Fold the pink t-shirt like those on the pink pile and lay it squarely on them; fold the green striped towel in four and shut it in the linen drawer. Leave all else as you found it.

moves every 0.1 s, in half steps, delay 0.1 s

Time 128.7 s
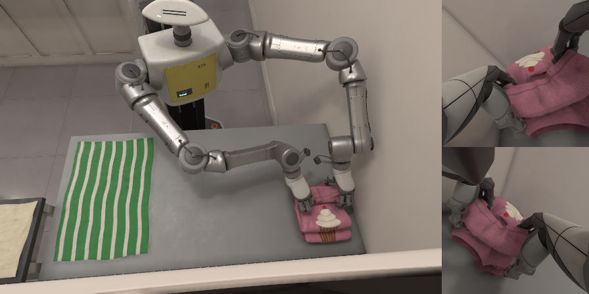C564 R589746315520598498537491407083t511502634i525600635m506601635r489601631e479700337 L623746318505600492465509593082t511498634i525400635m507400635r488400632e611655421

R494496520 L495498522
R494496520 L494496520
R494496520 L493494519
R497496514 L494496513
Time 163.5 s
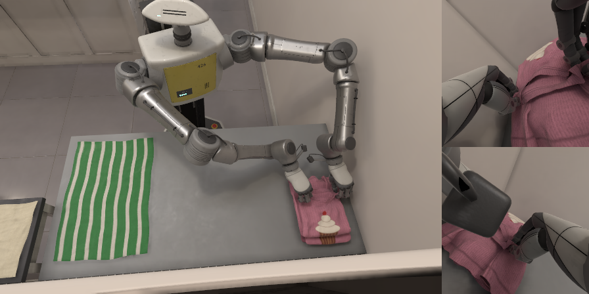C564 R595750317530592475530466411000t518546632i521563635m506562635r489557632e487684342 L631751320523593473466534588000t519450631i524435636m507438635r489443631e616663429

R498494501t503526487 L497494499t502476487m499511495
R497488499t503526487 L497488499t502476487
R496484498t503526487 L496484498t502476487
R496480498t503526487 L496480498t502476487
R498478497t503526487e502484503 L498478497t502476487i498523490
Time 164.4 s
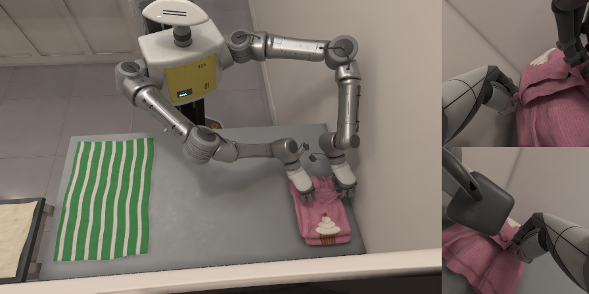C564 R595745316530592475530466411000t518546632i521563635m506562635r489557632e487680341 L631746319523593473466534588000t519451631i524435636m506439635r489444631e615660429

Rt503526487 Lt502476487
Rt503526487 Lt502476487
Rt503526487 Lt502476487
Rt503526487 Lt502476487
Rt503526487 Lt502476487
R497494499t503526487 L496492500t502476487
R498482497497500499500t503526487 L496482498499500498500t502476487
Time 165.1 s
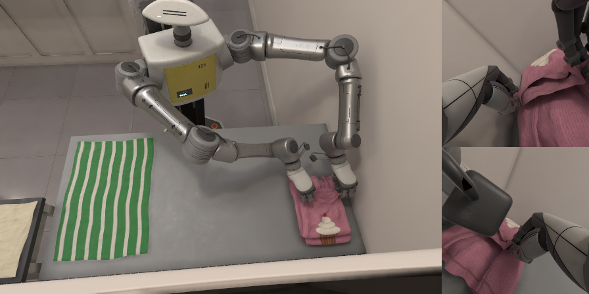C564 R595744316530592475530466411000t518546632i521563635m506562635r489557632e487679341 L631745319523593473466534588000t519451631i524435636m506439635r489444631e615659429

R497472495495498499500t503526487 L497472495496498498500t502476487
R496466493493498497500t503526487 L497466495493498497500t502476487
R497464490493498497500t503526487 L498464492493500497500t502476487
R497460488493498497500t503526487 L498460489493500497500t502476487
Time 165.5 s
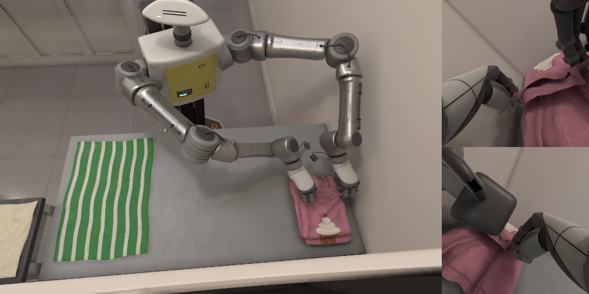C564 R595740315531591473531463412000t518546632i521563635m506562635r489557632e486677340 L631741318524592471466536587000t519451631i524435636m506439635r489444631e615658430

R496456486493496497500t503526487e495476496 L497458488493498497500t502476487
R497454483493496497500t503526487 L496454486492498498500t502476487
R496452482493498497500t503526487 L497452483491500496500t502476487
R497452480491498496500t503526487 L499452482492500495500t502476487
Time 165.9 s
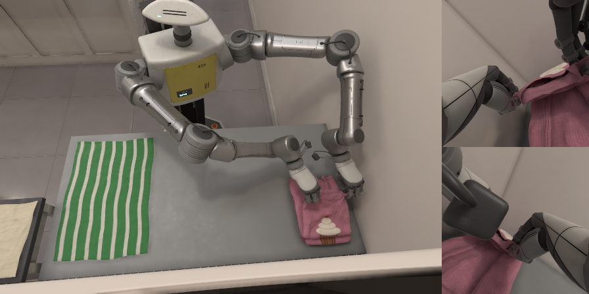C564 R595732311533589469532459415000t518546632i521563635m506562635r489557632e484672338 L631733315526591466466541585000t519450631i524435636m506439635r489444631e615656430

R498450478491496496500t503526487 L498450478492498495500t502476487e492486486
R496452474492496498500t503526487 L497448476492498498500t502476487e490482483
R496450470493496497500t503526487 L497448472492498498500t502476487e491490482
R496450467492496495500t503526487 L498450471492498495500t502476487e490490480
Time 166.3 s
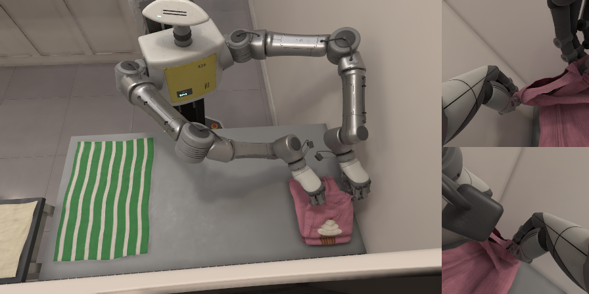C564 R595722306536587465533453418000t518546632i521563635m506562635r489557632e482668337 L631723310528588462467547582000t519450631i524435636m506439635r489444631e614653429

R497450464491496496500t503526487 L498452466492498495500t502476487e489494474
R497452460492498498500t503526487 L498450462491498496500t502476487
R498452459493498497500t503526487e497488499 L498450459492498498500t502476487
R499450456492496495500t503526487e496490498 L498450459493498497500t502476487
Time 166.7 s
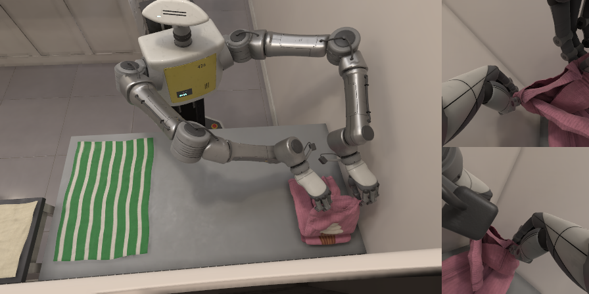C564 R595712299538584461534448421000t518547632i521563636m506562635r489557632e479664335 L631713303531585457467551579000t519450631i524435636m506439635r489444631e612650426

R497452457491496496500t503526487e497490499 L497452457492498495500t502476487
R497454460492496498500t503526487 L497452460492498495500t502476487
R498452462493498497500t503526487 L498450462491498496500t502476487
R497450464493498497500t503526487 L498452466492498498500t502476487
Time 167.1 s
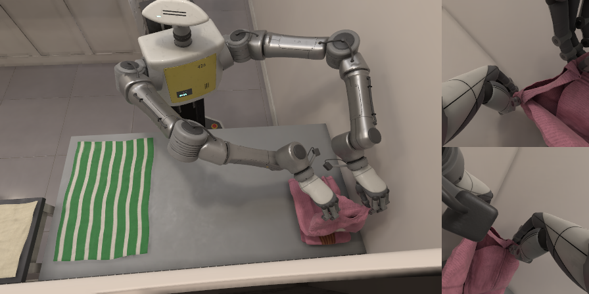C564 R596703290541581458535444425000t518547632i521563636m506562635r489557632e478660335 L632704293533582454467556576000t519450631i524435636m506439635r489444631e609648420

R498452466493498497500t503526487 L499452468493498497500t502476487
R497452469492496495500t503526487 L498450471493498497500t502476487
R497454472492498495500t503526487 L497452472492498495500t502476487
R497454472493498497500t503526487e506494506 L498456473492496495500t502476487
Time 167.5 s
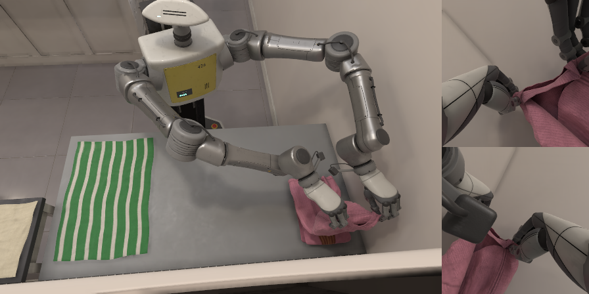C564 R596694282543578455535440428000t518547632i521563636m506562635r489557632e476658334 L632694286535580451467560573000t519450631i524435636m506439635r489444631e606646415

R499458475493498497500t503526487r500499499e507496507 L497458476493498497500t502476487
R498460478495498496500t503526487e506498506 L499458479493498497500t502476487
R497462480495498496500t503526487 L497460480493498497500t502476487
R496462482t503526487m500489495 L499462482t502476487
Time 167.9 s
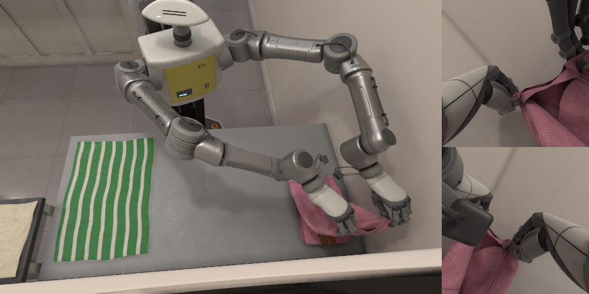C564 R597685276545576453535436431000t518547632i521563636m506562635r489556631e476656335 L633686281538577448467564570000t519450631i524435636m506439635r489444631e603645411

R495468484496498498500t503526487 L498466485496498498500t502476487
R496470486496498498500t503526487 L497470488496498498500t502476487
R497476490496500498500t503526487i500478491 L497476490496498498500t502476487
R497486495t503526487 L498484497t502476487
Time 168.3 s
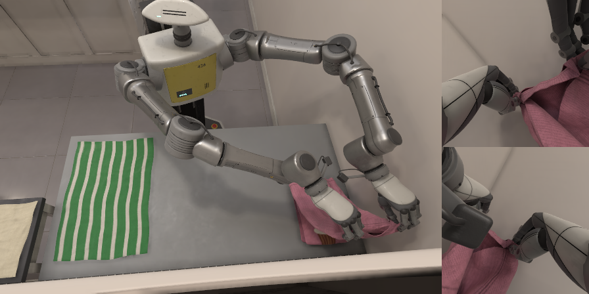C564 R597679272547574451535434433000t518547632i521563636m507562635r489556631e476655335 L633679277539575446467566568000t519450631i524435636m506439635r489444631e601643408

Rt503526487 Lt502476487
Rt503526487 L497498502t502476487
Rt503526487 Lt502476487
Rt503526487 Lt502476487
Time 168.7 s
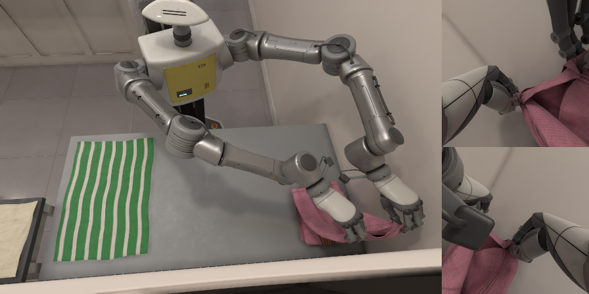C564 R597677271547573451534433434000t518547632i522563636m507562635r489556631e477655336 L633678276540574446467567567000t519450631i524435636m506439635r489444631e600643407

Rt503526487 Lt502476487
Rt503526487 L495496503t502476487
Rt503526487 Lt502476487
Rt503526487 Lt502476487
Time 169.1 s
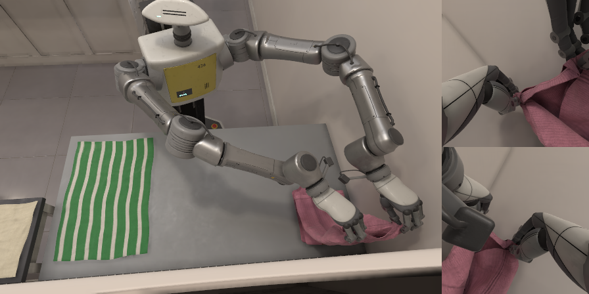C564 R597677271547573451534433434000t518547632i522563636m507562635r489556631e477655336 L633678276540574446467567567000t519450631i524435636m506439635r489444631e600643407

Rt503526487 Lt502476487
Rt503526487 Lt502476487
Rt503526487 Lt502476487
Rt503526487 Lt502476487
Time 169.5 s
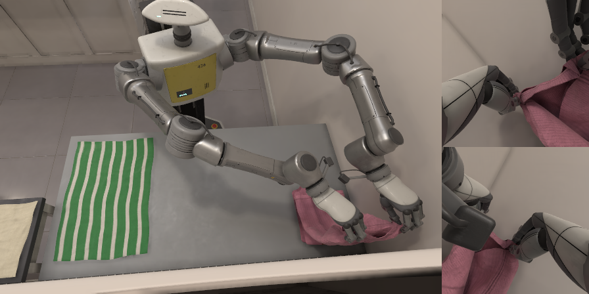C564 R597677271547573451534433434000t518547632i522564636m507562636r489556631e477655336 L633678276540574446467567567000t519450631i524435636m506439635r489444631e600643407

Rt503526487 Lt502476487
Rt503526487 Lt502476487
Rt503526487 Lt502476487
Rt503526486i500477490 Lt502476487
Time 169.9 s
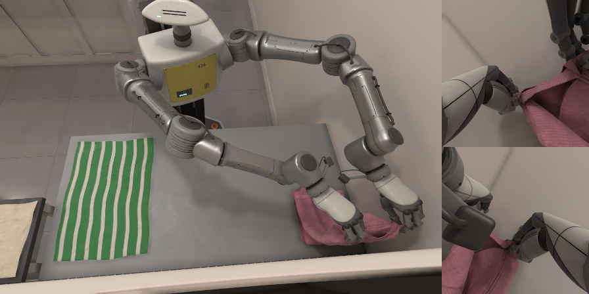C564 R597677271547573451534433434000t518547632i522564636m507562636r489556631e477655336 L633678276540574446467567567000t519450631i524435636m506439635r489444631e600643407

Rt503526486 Lt502476487
Rt503527486m499488494r500499500 Lt502476487
Rt503527486i490484493m498487494 Lt502476487
Rt503528486 Lt502476487
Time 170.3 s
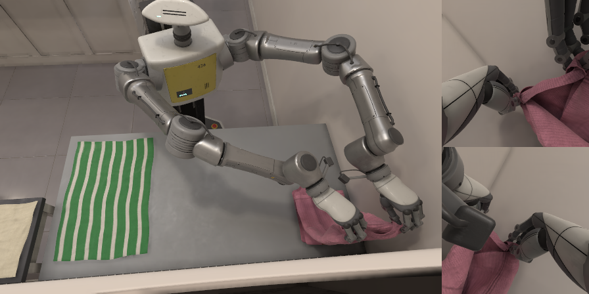C564 R597677271547573451534433434000t518547632i532558634m508563636r489556631e477655336 L633678276540574446467567567000t519450631i524435636m506439635r489444631e600643407

Rt503527486i491483492r500499500 Lt502476487
Rt503527486i495479491 Lt502476487
Rt503527486 Lt502476487
Rt503527486 Lt502476487
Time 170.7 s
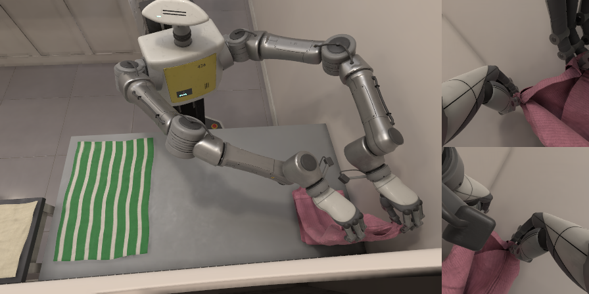C564 R597677271547573451534433434000t518547632i525562636m506560635r489555631e477655336 L633678276540574446467567567000t519450631i524435636m506439635r489444631e600643407

Rt503527486 Lt502476487
Rt503527486m500489495 Lt502476487
Rt503527486 Lt502476487
Rt503527486 Lt502476487
R495498508t503527486r500499500 L495500508501500502500t502476487
R495502515503500501500t503527486 L495502515t502476487
R495504522504500502500t503528486 L495502522504502502500t502476487
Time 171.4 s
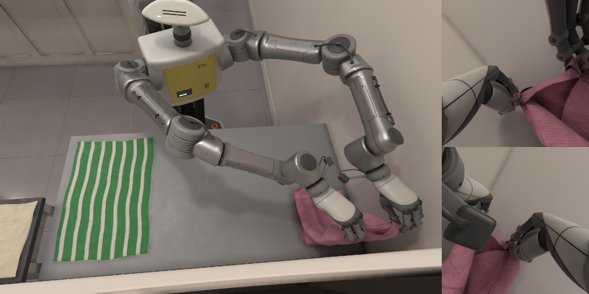C564 R597677272547573451534433434000t518547632i527561636m506559635r489554631e477655335 L633678277539575446467566567000t519450631i524435636m506439635r489444631e600643408

R492504526507500503500t503528486 L495504526507502503500t502476487
R494504529508500505500t503528486 L493504527507502503500t502476487
R493506530508502505500t503528486e505488509 L494506529507500503500t502476487
R495506531507502503500t503528486e506488510 L494508532509500504500t502476487
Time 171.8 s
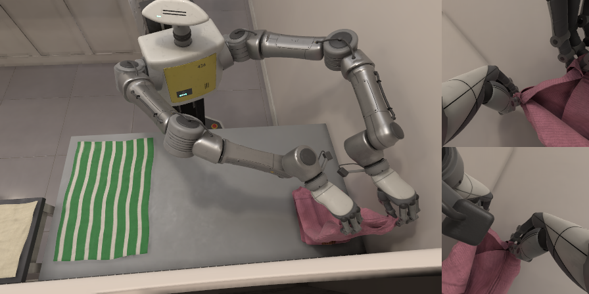C564 R596679277545577454536437431000t518548632i527561636m506560635r489553631e476653335 L632679282538577449466563570000t519450631i524435636m506439635r489444631e602642412

R494506532507502503500t503528486 L495508531509500504500t502476487
R494506529508500505500t503528485i494478490 L494504529507502503500t502476487
R493506527507500503500t503528485 L493504527507502503500t502476487
R495504522507500503500t503528485 L494504525t502476487
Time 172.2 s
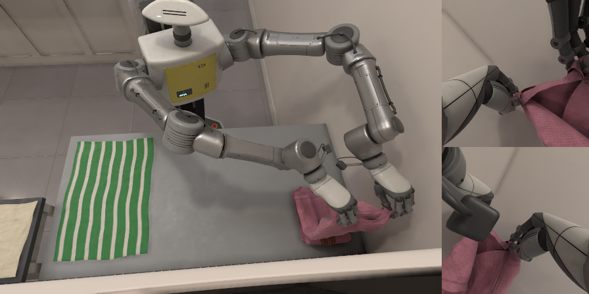C564 R596681283543580457537442428000t518548632i528560636m506560635r489553631e476650336 L632681288536581453465558573000t519450631i524435636m506439635r489444631e604640416

R495504519t503528485i492480491 L495504519504500502500t502476487
R497500514504500502500t503528485 L496502512504500502500t502476487
Rt503528485 Lt502476487
Rt503528485i490483492m500488494r500499500 Lt502476487
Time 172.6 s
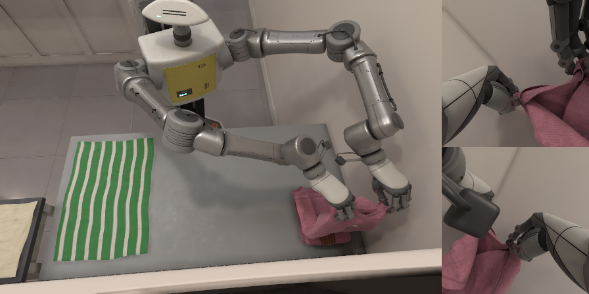C564 R596682286541582460537445426000t518548632i532558635m506560635r489553631e475649337 L631682291534582455465556575000t519450631i524435636m506439635r489444631e605639419

Rt503528485 L497498502t502476487
Rt503528486 Lt502476487
Rt503528485i492481491 Lt502476487
Rt503528485 Lt502476487
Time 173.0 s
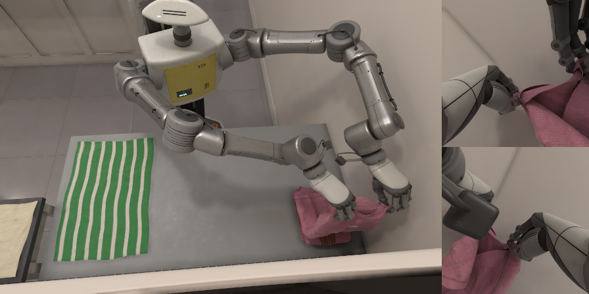C564 R596682286541582460538445426000t518548632i530559636m506560635r489553631e475648337 L632683291534583455465556575000t519450631i524435636m506439635r489444631e605639419

Rt503528485 Lt502476487
Rt503528485i489483492 Lt502476487
Rt503528485 Lt502476487
Rt503528485i492480491 Lt502476487
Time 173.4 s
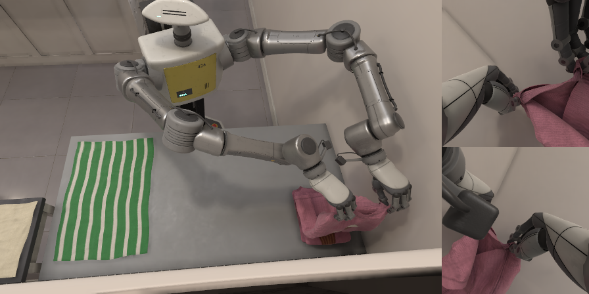C564 R596682286541582460538445426000t518548632i525562636m506559635r489553631e475648337 L632683291534583455464556575000t519450631i524435636m506439635r489444631e605639419

Rt503528485i500475489m500489495 Lt502476487
Rt503528485 Lt502476487
Rt503528485 Lt502476487
Rt503528485 Lt502476487
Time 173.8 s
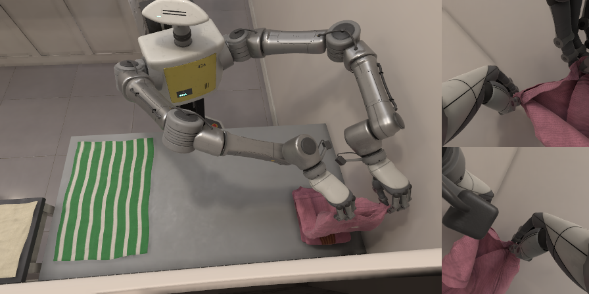C564 R596682286541582460538445426000t518548632i522563637m506559635r489553631e475648337 L632683291534583455464556575000t519450631i524435636m506439635r489444631e605639419

Rt503528485 Lt502476487
Rt503528485 Lt502476487
Rt503528485 Lt502476487
Rt503528485 Lt502476487
Rt503528485 Lt502476487
Rt503528485 Lt502476487
Rt503528485 Lt502476487
Rt503528485 Lt502476487
R495494508499500498500t503528485 L497492507t502476487
R495486515t503528485 L497486514499500498500t502476487
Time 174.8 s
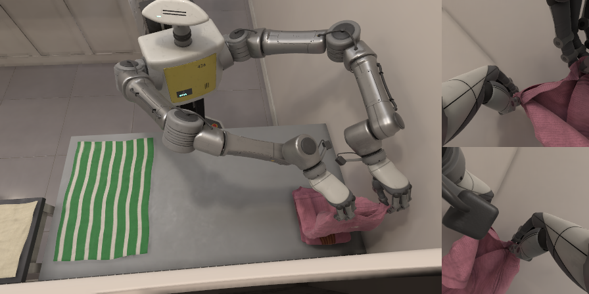C564 R596682286541582460538445426000t518548632i523563637m506559635r489553631e475648337 L632683291534583455464556575000t519450631i524435636m506439635r489444631e605639419

R495476522497500499500t503528485 L495478522t502476487
R495472526t503528485 L493472527t502476487
R496470528t503528485 L494466529497500499500t502476487
R495466531499500498500t503528485e503480512 L495466531t502476487
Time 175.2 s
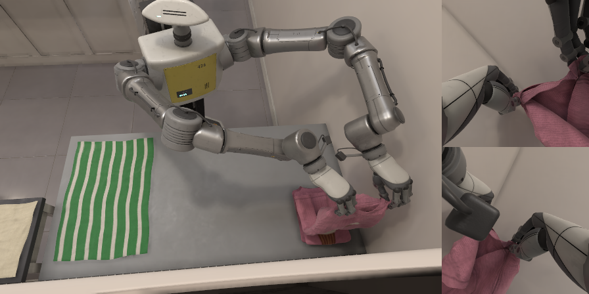C564 R595679290542581459537443426000t518548632i523563637m506559635r489553631e475646337 L631679294535582455465556575000t519450631i524435636m506439635r489444631e606638423

R494462532t503528485e504476514 L495464534t502476487e502484527
R494462536497500499500t503528485e501476513 L494462536499500498500t502476487
R495458538497500499500t503528485e504476514 L495458538497500499500t502476487
R494460541t503528485 L495460538497500499500t502476487
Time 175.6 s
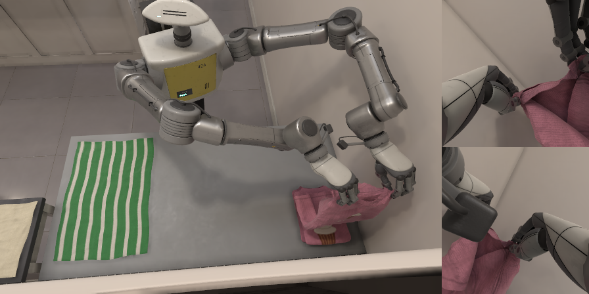C564 R595672296542580458537442427000t518548632i523563637m506559635r489553631e474640339 L631672301535581453465558574000t519450631i524435636m506439635r489444631e607634430

R496458540499500498500t503528485 L496458540t502476487
R494460541497500499500t503528485 L494458541499500498500t502476487
R495458538t503528485 L493458539t502476487
R494458536497500499500t503528485 L494458536497500499500t502476487
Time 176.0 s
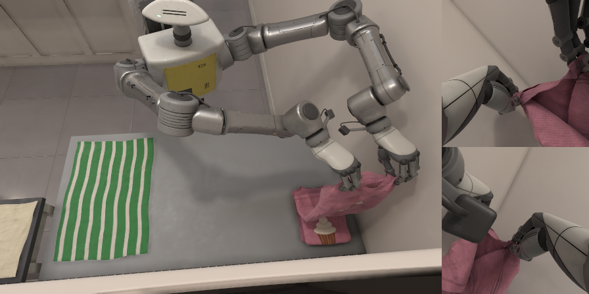C564 R595664304543579457536441428000t518548632i523563637m506559635r489553631e473635342 L631664309536580452466559573000t519450631i524435636m506439635r489444631e608632439

R494458536t503528485e504478518 L494460536497500499500t502476487
R495462534499500498500t503528485e504478518 L495462534t502476487
R495466534499500498500t503528485e504480518 L496466533499500498500t502476487
R494468529t503528485 L494468529t502476487
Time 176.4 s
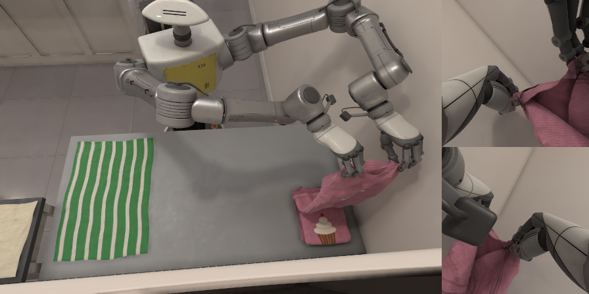C564 R595656311543578456536440429000t518548632i523563637m506559635r489553631e473629345 L630657316536579451466560572000t519450631i524435636m506439635r489444631e608631446

R495472526497500499500t503528485 L495472526497500499500t502476487
R495476522t503528485 L495474522t502476487
R495484515t503528485 L498482515t502476487
R497490507t503528485 Lt502476487
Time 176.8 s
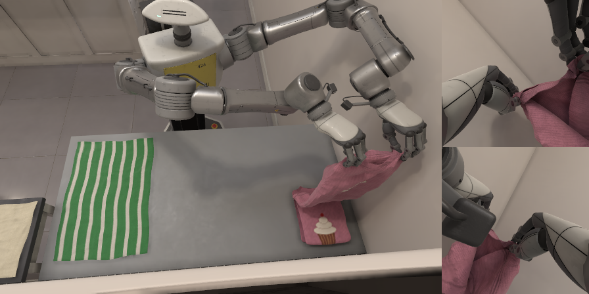C564 R594651317544578455536439430000t518548632i523563637m506559635r489553631e473626348 L630651321537578450467562571000t519450631i524435636m506439635r489444631e609631452

Rt503528485 Lt502476487
Rt503528485 L496498500t502476487
Rt503528485 Lt502476487
Rt503528485 Lt502476487
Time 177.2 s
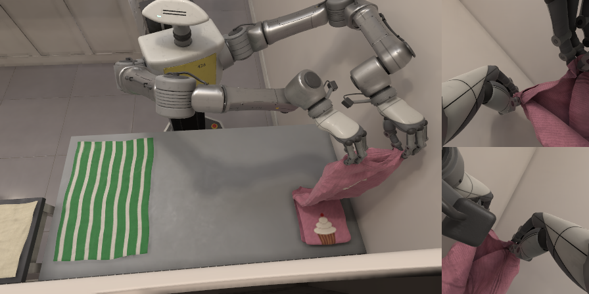C564 R594650317544578455536439429000t518548632i523563637m506559635r489553631e473625348 L630650322536578450467561571000t519450631i524435636m506439635r489444631e609631452

Rt503528485 Lt502476487
Rt503528485 Lt502476487
Rt503528485 Lt502476487
Rt503528485 Lt502476487
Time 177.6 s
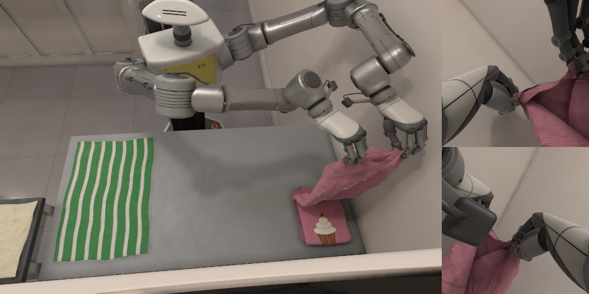C564 R594650317544578455536439430000t518548632i523563637m506559635r489553631e473625348 L630650322536578450467561571000t519450631i524435636m506439635r489444631e609631453

Rt503528485 Lt502476487
Rt503528485 Lt502476487
Rt503528485 Lt502476487
Rt503528485 Lt502476487
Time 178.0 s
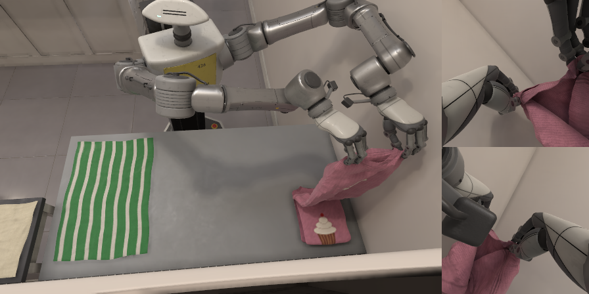C564 R594650317544578455536439430000t518548632i523563637m506559635r489553631e473625348 L630650322536578450466561571000t519450631i524435636m506439635r489444631e609631452

Rt503528485 Lt502476487
Rt503528485 Lt502476487
Rt503528485 Lt502476487
Rt503528485 Lt502476487
Rt503528485 Lt502476487
Rt503528485 Lt502476487
R496496505503500501500t503528485 L496496505503500501500t502476487
R496492509505500501500t503528485 L495492508507500503500t502476487
R496490512509500504500t503528485 L496488512509500504500t502476487
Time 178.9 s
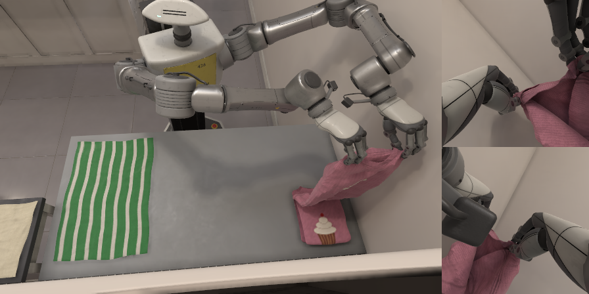C564 R594650317544578455536439429000t518548632i523563637m506559635r489553631e473625348 L630650322536579450466561572000t519450631i524435636m506439635r489444631e609630453

R495488515510500505500t503528485 L497488514509500504500t502476487
R495488515511500507500t503528485 L498488515512500504500t502476487
R496488516513500506500t503528485 L496486516513500506500t502476487
R496486516514500508500t503528485 L496486516514500508500t502476487
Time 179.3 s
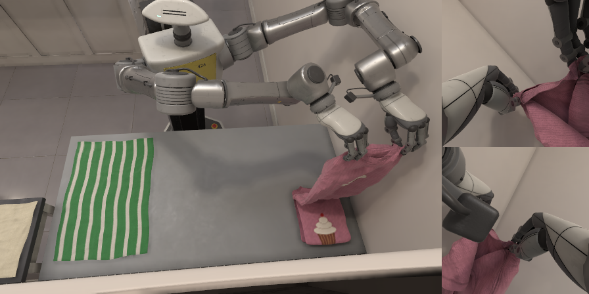C564 R594648320541582461538446425000t518548632i523563637m506559635r489553631e473624350 L630649325534583456465554576000t519450631i524435636m506439635r489444631e608630453

R495486519514500508500t503528485 L495486519516500507500t502476487
R495486519514500508500t503528485e514492519 L497486518516500507500t502476487
R495488519516500507500t503528485e514494519 L496486516516500507500t502476487
R496486516513500506500t503528485 L496486516513500506500t502476487e493488488
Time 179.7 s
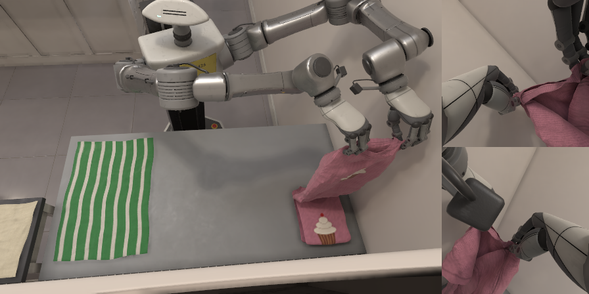C564 R594646324536588469541456420000t518548632i523563637m506559635r489553631e475622353 L630647328529589465462544581000t519450631i524435636m506439635r489444631e607628452

R495488515512500504500t503528485 L495488515513500506500t502476487
R496490512510500505500t503528485 L495488515510500505500t502476487
R496492512509500504500t503528485 L495490510509500504500t502476487
R496494509507500503500t503528485 L495492508t502476487
